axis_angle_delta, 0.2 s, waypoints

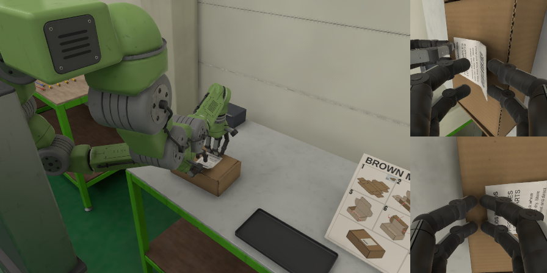R 600 -25 892, 2 0 -100, -100 1 -2, 2, tips 18 -9 146, 18 9 146, -18 10 146, -18 -9 146. L 481 -25 907, 77 0 -64, -64 1 -77, 19, tips 18 18 146, 18 -18 146, -18 -17 146, -18 19 147. Base. Camera -230 -596 1614, 67 51 -54, 61 -79 0

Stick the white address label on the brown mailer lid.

right position: -0.3 -0.3 -1.7; rotation: 0.08 0.99 -0.10 0.8; gripper: 1.0; thumb: 0.1 -0.7 0.3; index: 0.0 0.2 0.1; middle: 0.0 -0.1 0.1; ring: 0.0 -0.4 0.3
left position: -0.1 0.0 0.0; rotation: 0.25 0.97 -0.05 0.1; gripper: 2.0; thumb: 0.0 0.1 0.0; index: 0.0 0.0 0.0; middle: 0.0 0.0 0.0; ring: 0.0 -0.2 -0.1
base: 0.0 0.0 0.0
